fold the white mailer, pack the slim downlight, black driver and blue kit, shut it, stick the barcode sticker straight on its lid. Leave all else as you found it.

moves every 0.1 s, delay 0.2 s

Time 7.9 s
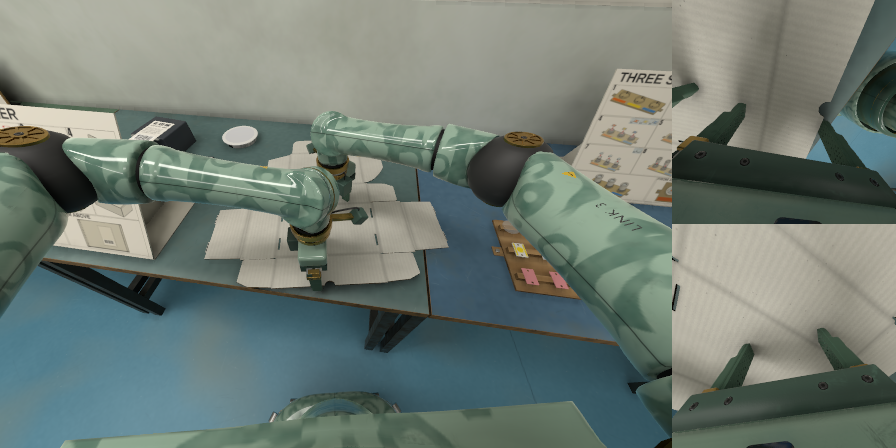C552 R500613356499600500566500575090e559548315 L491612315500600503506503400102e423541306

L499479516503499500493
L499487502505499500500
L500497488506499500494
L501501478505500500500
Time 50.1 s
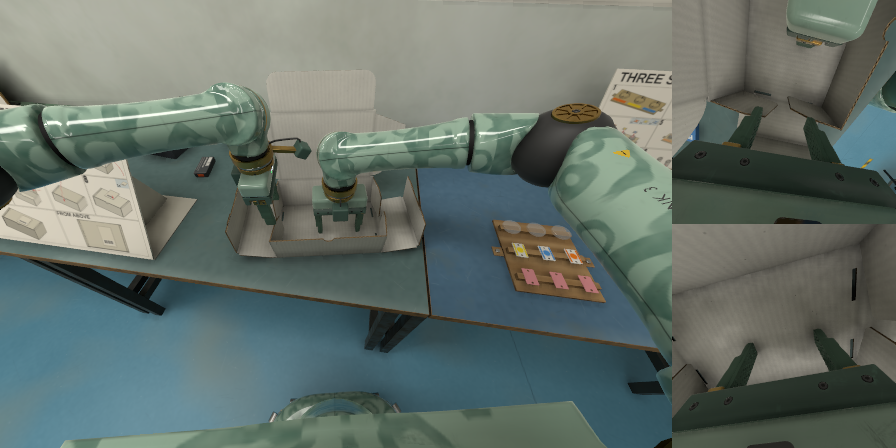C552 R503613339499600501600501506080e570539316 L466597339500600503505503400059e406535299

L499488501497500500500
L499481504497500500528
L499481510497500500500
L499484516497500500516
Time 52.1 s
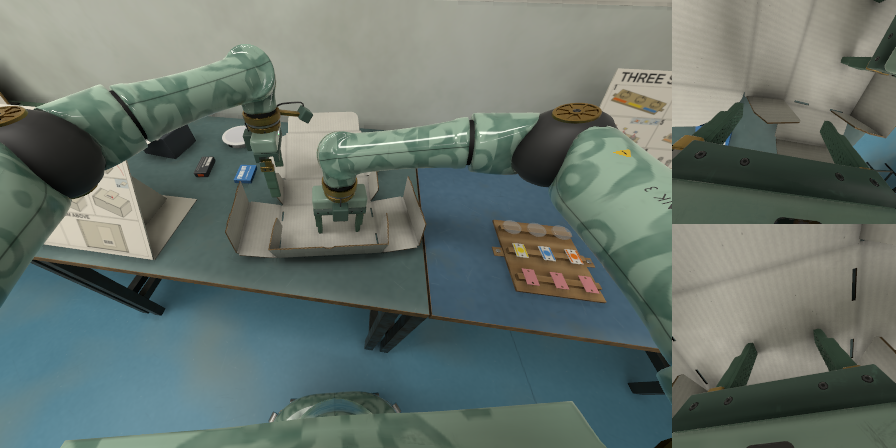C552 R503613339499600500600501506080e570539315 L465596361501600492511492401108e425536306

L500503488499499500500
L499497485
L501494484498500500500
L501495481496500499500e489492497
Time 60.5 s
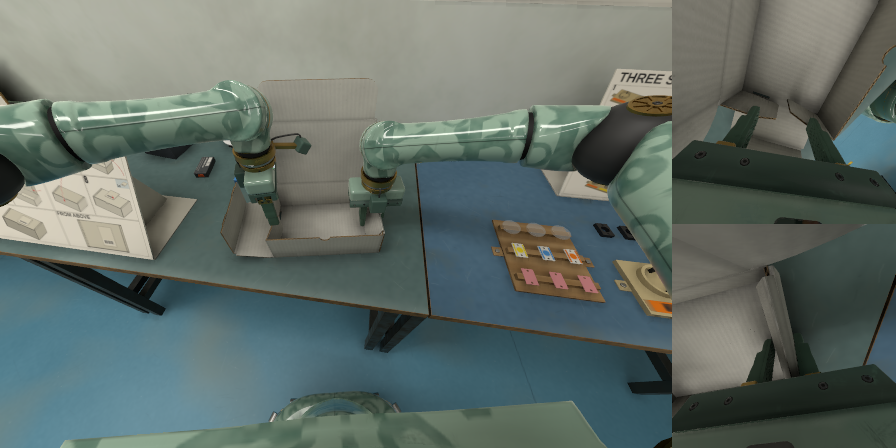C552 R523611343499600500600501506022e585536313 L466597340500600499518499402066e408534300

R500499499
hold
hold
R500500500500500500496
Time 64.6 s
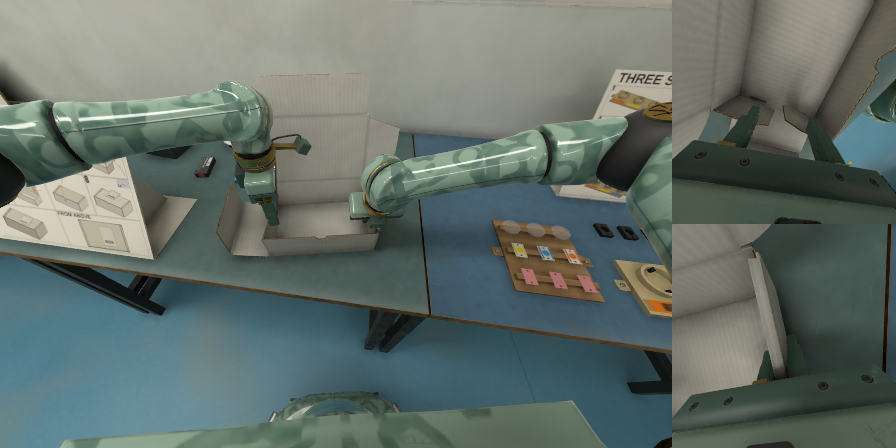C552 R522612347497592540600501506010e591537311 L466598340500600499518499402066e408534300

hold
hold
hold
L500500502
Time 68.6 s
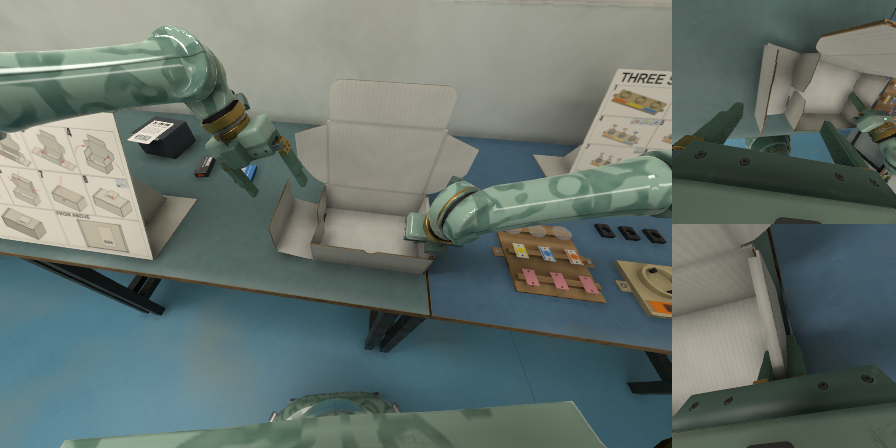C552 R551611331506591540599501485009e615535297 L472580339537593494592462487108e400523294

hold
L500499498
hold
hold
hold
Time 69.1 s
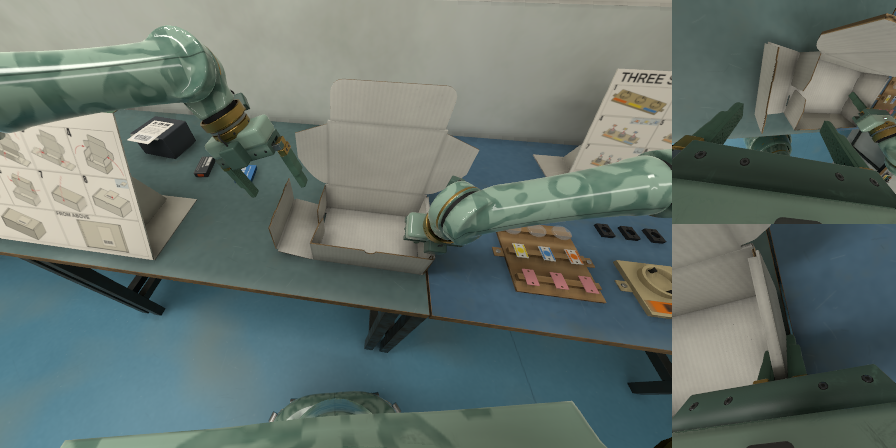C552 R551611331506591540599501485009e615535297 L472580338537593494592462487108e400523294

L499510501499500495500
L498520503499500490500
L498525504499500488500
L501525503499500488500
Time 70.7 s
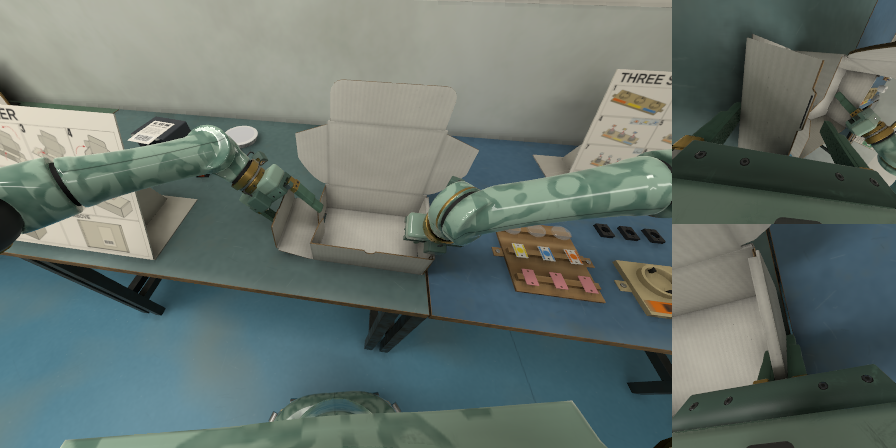C552 R551612331506591540599501485009e615535297 L483603339566574490574433489108e399547293

L519476496499500494500
L521481496499500495500
L522488496499500496500
L521494496500500497470
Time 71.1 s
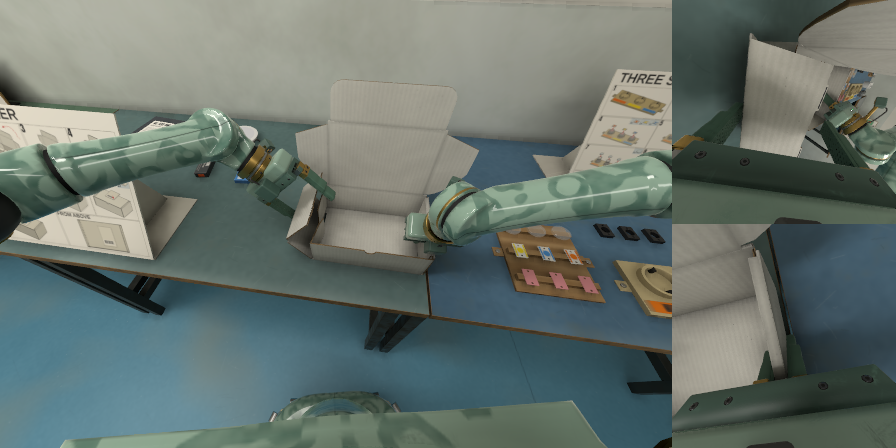C552 R552612331506591540599501485009e615535297 L491593337571570489569428490108e400545295

L513505497500500501500
L504513499501500507470
L501513499502500511500e509486507
L502510499502500512494
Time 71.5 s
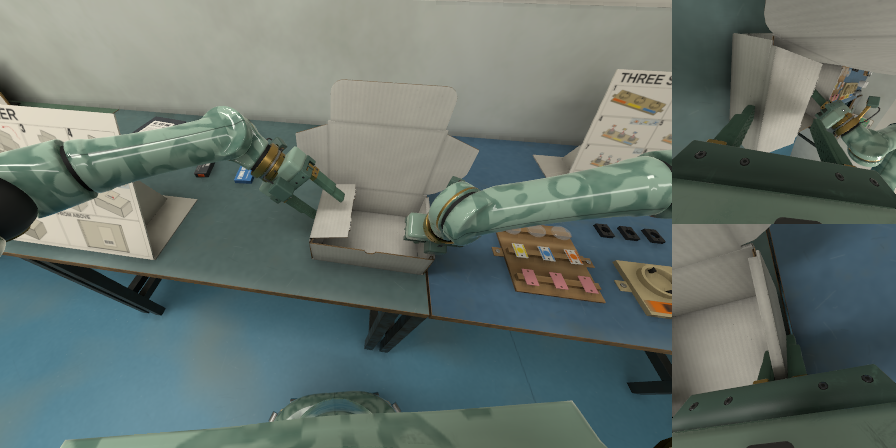C552 R552612331506592540599501484009e615535296 L496592337571570490569429490070e404544297

R500503500 L502509499502500515500
L502509498503500517493
L501510499503500517500
L501511499502500516500
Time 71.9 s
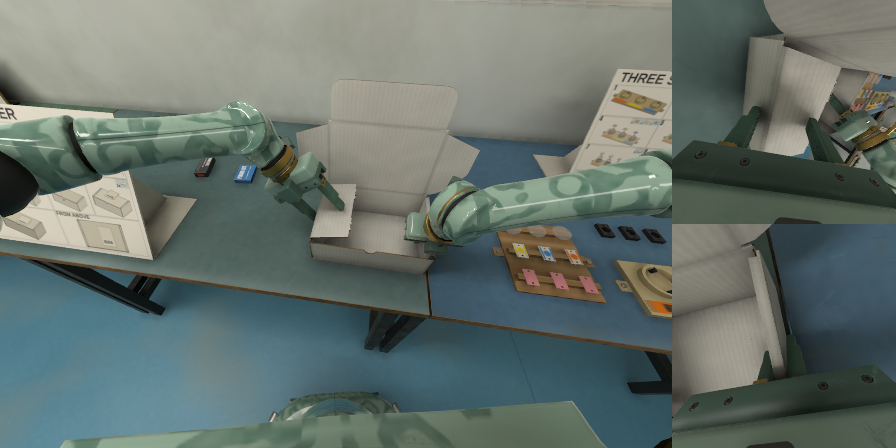C552 R552611331506592540599501484009e615535296 L496596337554584492583445488058e409537300

L501512499502500516500
L500514499503500516494
L499517500503499517500
L500522500503500518496
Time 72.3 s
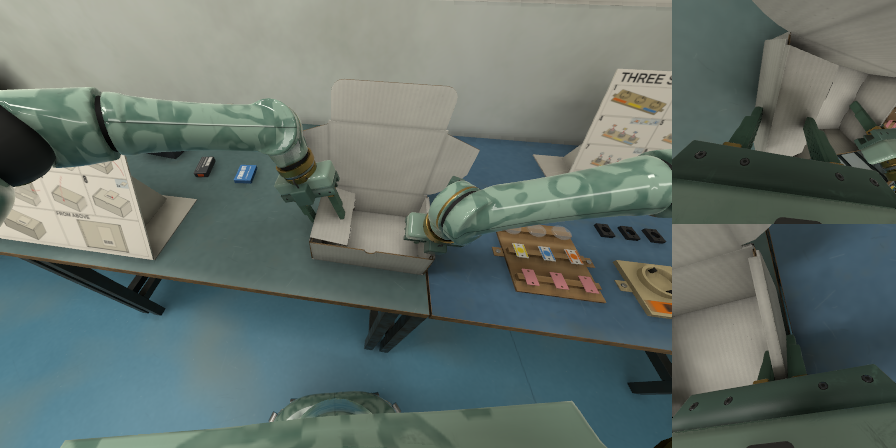C552 R552612331506592539599501484009e615535297 L496600337532595495593467486052e419529304

L499523500503500518500
L499524500503500517495
L499520500502500510500
L499516500501500503490
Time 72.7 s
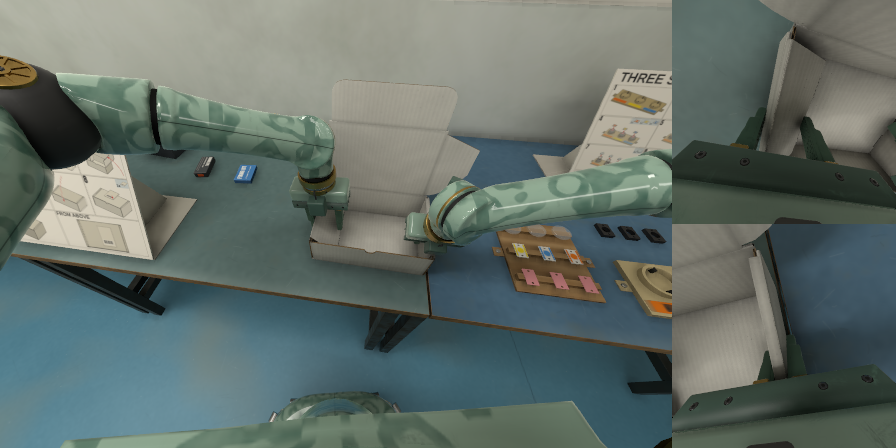C552 R552612330506592539599500484009e615535297 L496608337506600499599494485045e432526307

L495509501500499500481
L494505500500499499490
L495503500500500499490
L493501500500500500490
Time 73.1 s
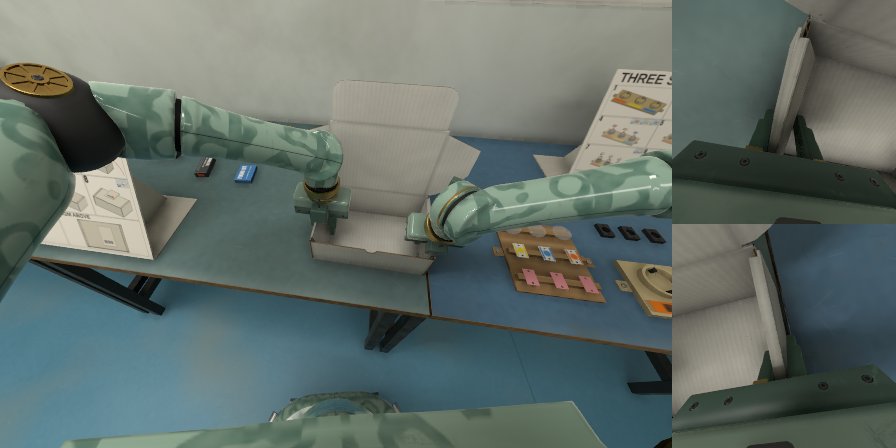C552 R552612330506592539599500484009e615535296 L494613337500600500599500485028e437527308

L495500500500499500490
L496499501500499500490
L498499501500500500492
L499500501500500500494
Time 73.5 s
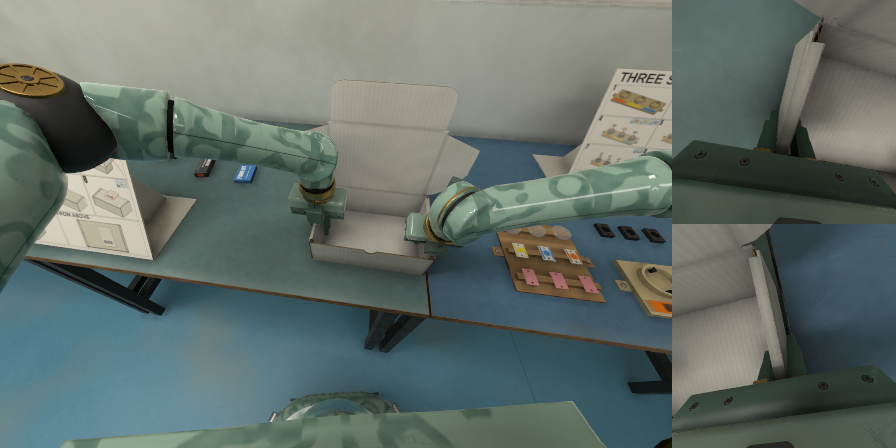C552 R552612330506592540599501485009e615535297 L492613337500600500599500485013e435527307

L500500501500500500495
L501499500500499500495
hold
hold
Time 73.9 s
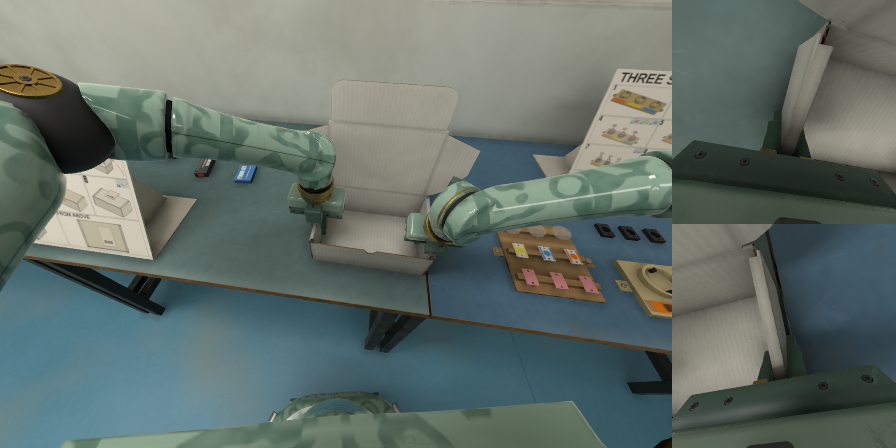C552 R552612330506592540599501484009e615535297 L491614337500600500599500485008e434527307

hold
hold
L501499502506499498500
L501499504512499498504e495489498
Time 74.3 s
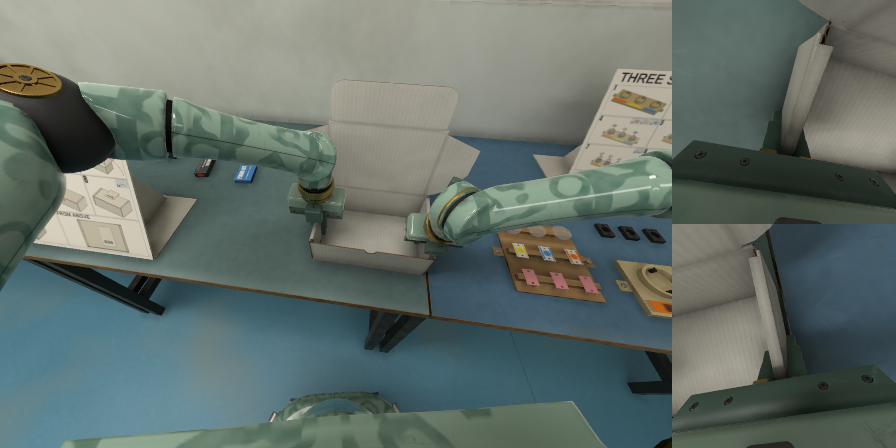C552 R552612330506592540599501484009e615535296 L491613337500600500599500485008e434527307

L501500505516500497500e496487498
L501500506517500497504
L501499506516499497500
L500498505516499497506
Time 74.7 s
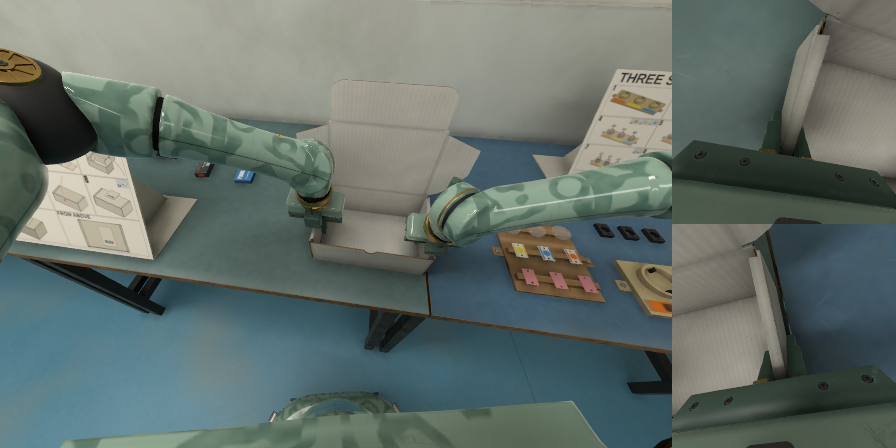C552 R552612331506591540599501484009e615535297 L492613338502599515599500485009e433524307

L500498505516499497500
L500498505514499497500
L501502504509499498500
L500508504505499499509
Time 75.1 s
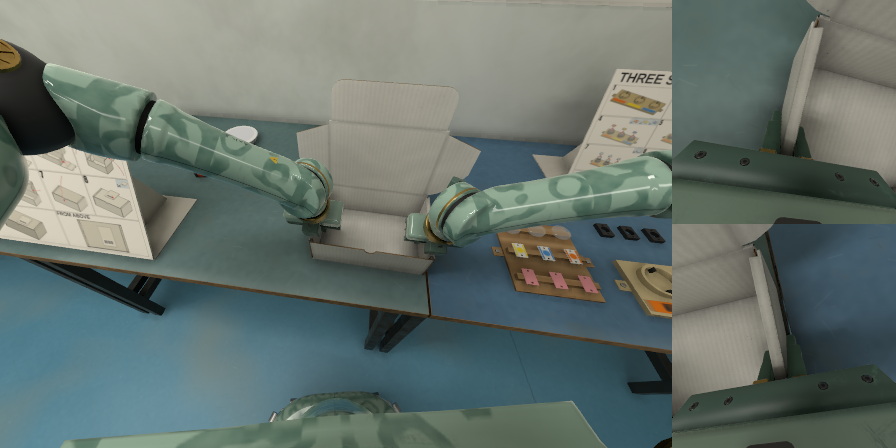C552 R552611331506591541599500484009e615535297 L492613340506593536599500485009e432521306

L500511503
L500512502
L500513501
L500515501
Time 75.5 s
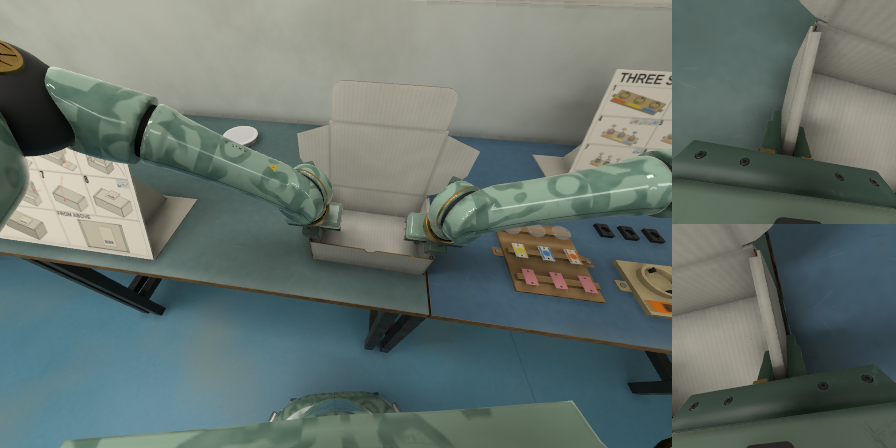C552 R552612331506592539599500484009e615535297 L492613340506592539599500485010e431521306

L500515500
L499516500
hold
L500515501
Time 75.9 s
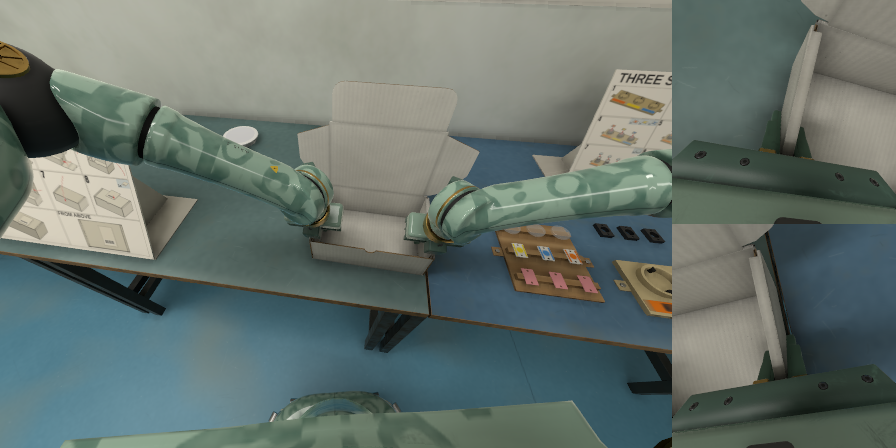C552 R552612331506592539599500484009e615535297 L492614341506592539599500486010e432522307

hold
hold
R499501501504499499516 L500507501504500499515
R499499501503499499525 L499500501503500499523
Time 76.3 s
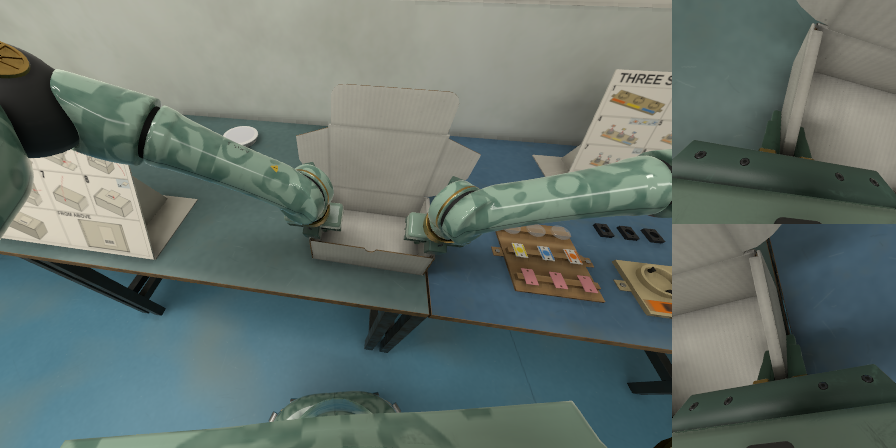C552 R552612331506592539599500484009e615535297 L492614341506592539599500486010e432522307

R498495500499499500500 L499495500500500500500
R498489499495500500508 L500489499496500502509
R497481499492500501500 L502481497493500502500
R497473498491500501508 L502473496491500501508
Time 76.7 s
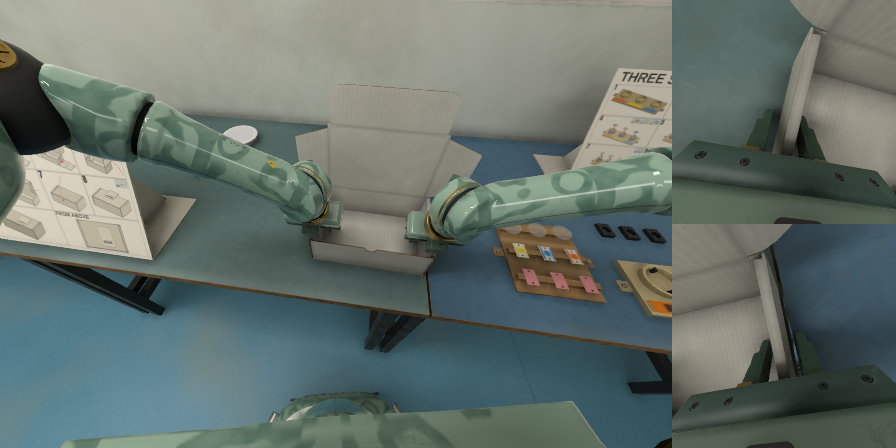C552 R551610330505593537599500485042e615534296 L492612340506593537599499486042e431521306

R496466498491500502500 L502467497490500501500
R496462499491500502500 L502463497490500502500
R496465499490500501500 L503466496490500502500
R497471498490500501500 L503471496491500502500
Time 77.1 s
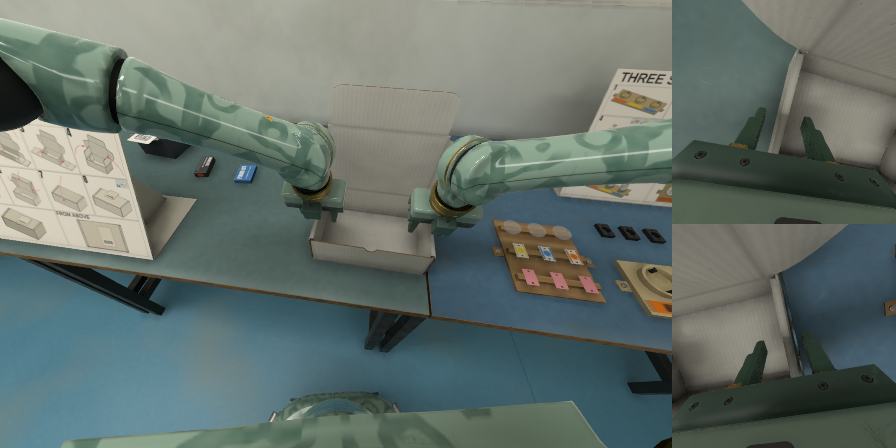C552 R550598329503597525599500485050e615527296 L493600339504597524599499486050e431514304

R497483498494500501500 L502483498494501501500
R499494499 L501494499
hold
hold
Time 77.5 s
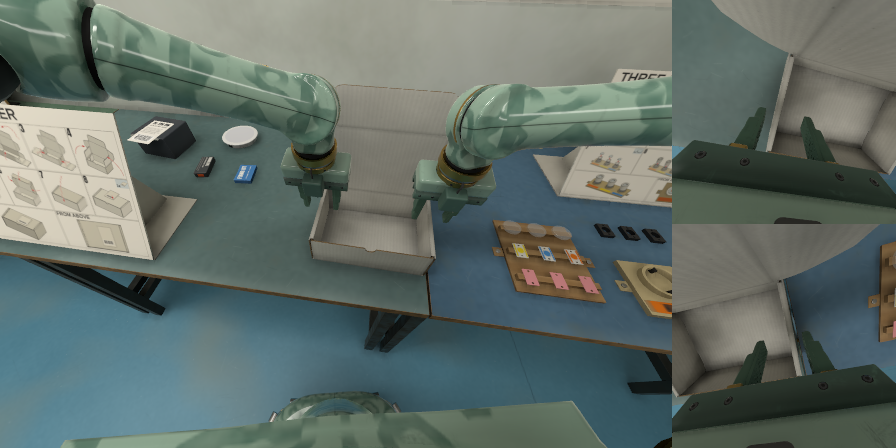C552 R549588329502599514599500485050e614520295 L494590338503599514599500485050e432509303

hold
hold
hold
R500500499
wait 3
R512499494500497500500 L485499491499501500500
R523498489501494500500 L469498482498503501500
R527497487502492500500 L461497477498505501500
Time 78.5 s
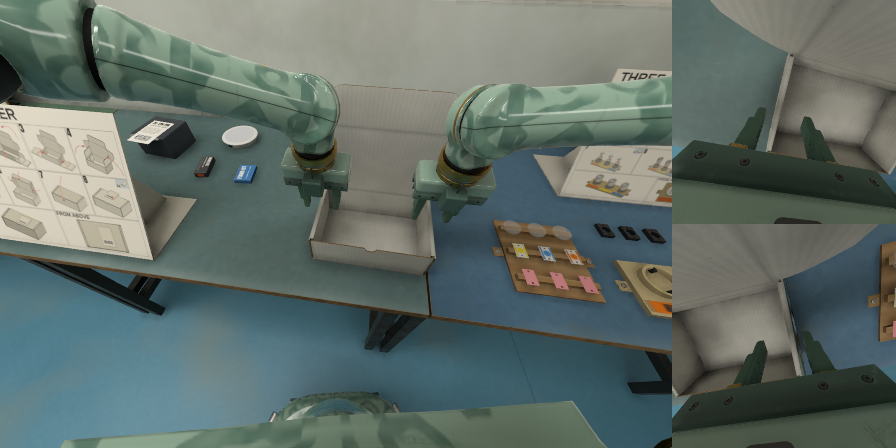C552 R549588329502599514599500485050e614519295 L494590338502599514599500485050e432509303

R527497487502491500500 L458497475498505501500
R527497488501492500500 L456497474498504501500e459494481
R527497488501492500500 L456498474497504501500e459494478
R527497487501492500500 L456497473497505501500
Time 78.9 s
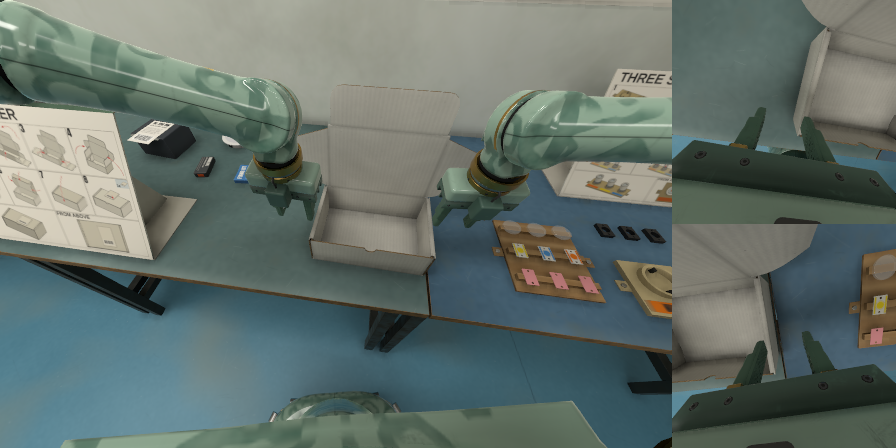C552 R560587324500599517600501496050e625523284 L479589329503599511598500479050e417507298

R527497487501492500500 L457497474498505501500
R527497487501492500500 L456498474497505502500
R527497488502492500500 L456497474497504502500
R527497488502492500500 L456497474497504502500
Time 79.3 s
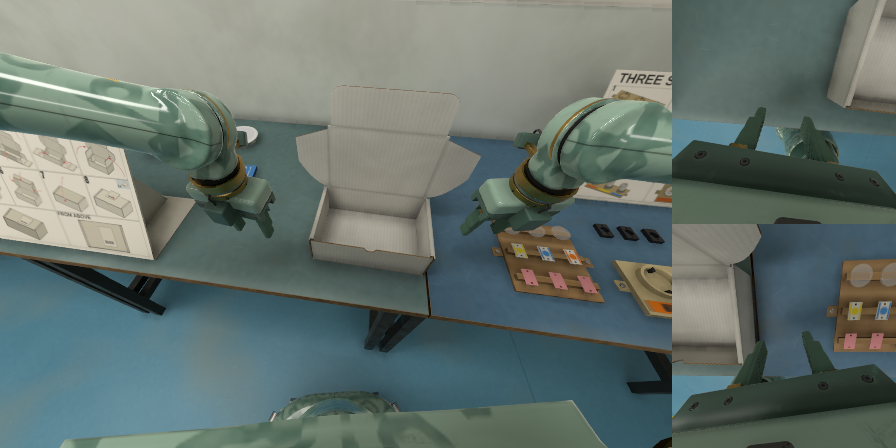C552 R572586319497598519600501508050e634527270 L461588318503600509596500472050e398506287

R527497487501492500500 L456497474498505501500
R527497487501492500500 L456498473497505501500e462523456
R527497487501492500500 L457497473497505502500e465528454
R527498488501492500500 L456497474497505502500e469533451
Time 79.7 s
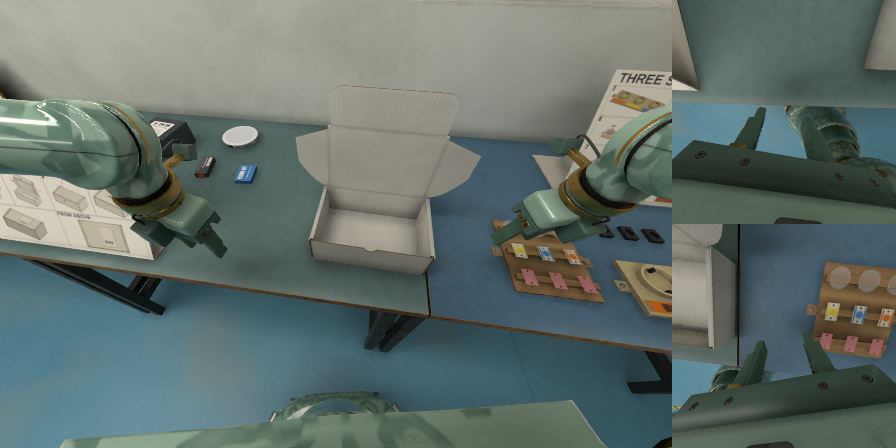C552 R583585314494598521598501521050e640533254 L443587307502600506594500466050e382510271

R527497488502492500500 L457497475498505502500
R527497487502492500500 L463498478497504502500
R524498488501493500500e497515474 L472498483497504501500
R515499494500496500500 L485499491498503501500
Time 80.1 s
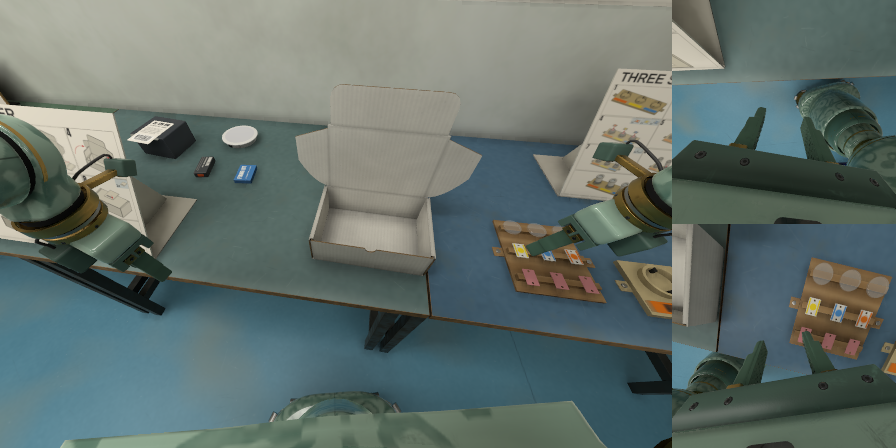C552 R595583309491597523595501533050e642539238 L424585296501600503591500459050e368523250

R505500498500498500500
R501500500 L499500499
hold
L500500499
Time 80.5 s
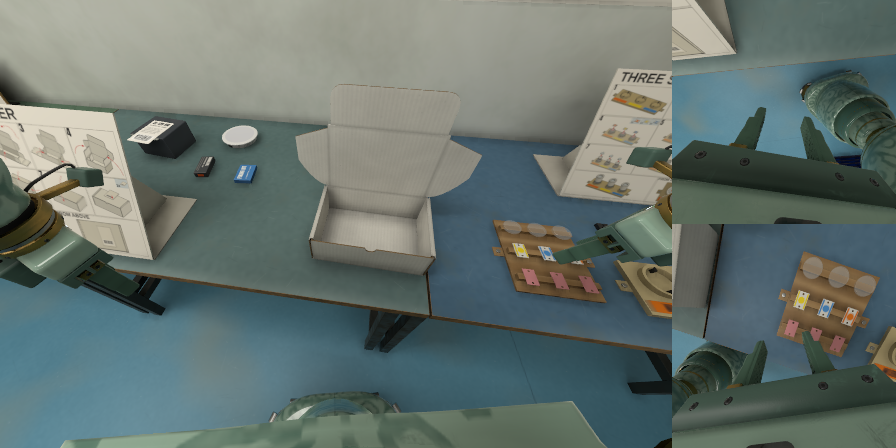C552 R602583306489597523592501539050e641543230 L417585291501600500590500455050e366528241

hold
hold
R500499500
hold
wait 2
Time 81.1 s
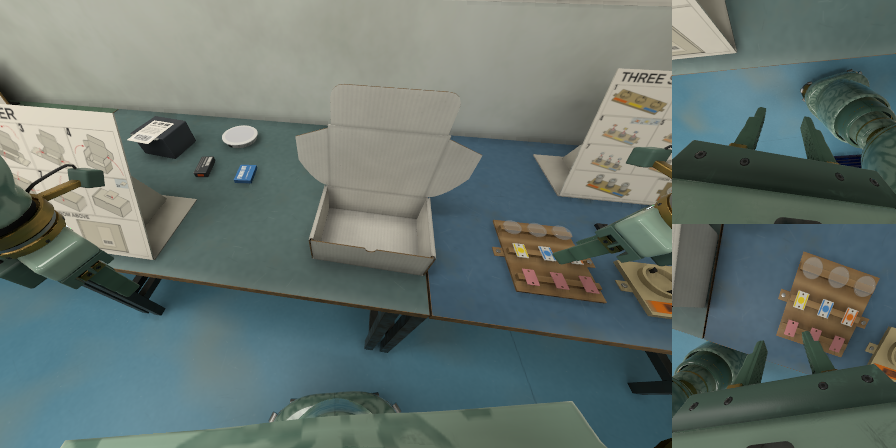C552 R602582306490597523592500539050e641543230 L417585291500600500590500456050e366528241

B500502500
B502507501
R499499500 B504514502
B505521502
B507528503
